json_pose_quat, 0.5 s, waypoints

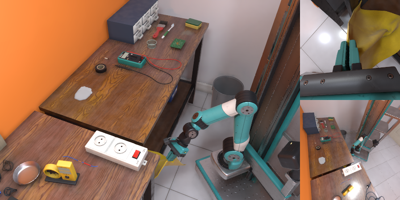R 570 -177 446, 62 12 -78, 17 -99 -2, 4. Camera 950 509 1632, -26 -67 -70, -93 37 -1
{"arm": {"position": [0.570, -0.177, 0.446], "rotation": [0.039, -0.940, -0.077, -0.331], "gripper": 0.004}}

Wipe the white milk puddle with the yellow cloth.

{"arm": {"position": [0.539, -0.150, 0.484], "rotation": [0.047, -0.937, -0.080, -0.338], "gripper": 0.002}}
